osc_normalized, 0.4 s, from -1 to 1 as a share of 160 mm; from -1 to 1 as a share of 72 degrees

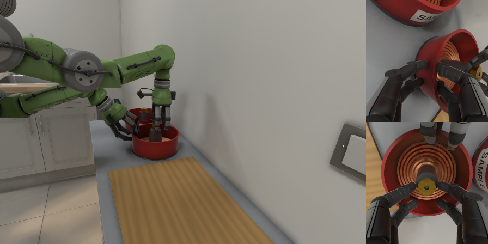R 579 136 983, 0 0 -100, 6 100 0, 37, tips 18 -27 147, 18 26 146, -18 26 147, -18 -25 147. L 479 179 933, 62 2 -78, 73 -37 57, 4, tips 18 14 146, 18 -6 145, -18 -13 145, -18 6 146. Base. Camera 398 -603 1293, 32 88 -36, 94 -32 7

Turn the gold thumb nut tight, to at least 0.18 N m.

[-0.040, 0.083, 0.000, -0.002, 0.004, 0.673, 0.41, 0.000, 0.000, 0.000, 0.000, 0.000, 0.000, 0.000, 0.000, 0.000, 0.000, 0.000, 0.000, 0.000, 0.000, 0.000, 0.000, 0.000, 0.000, 1.00, 0.000, 0.000, 0.000, 0.000, 0.000, 0.000, 0.000, 0.000, 0.000, 0.000, 0.000, 0.000, 0.000, 0.000, 0.000]
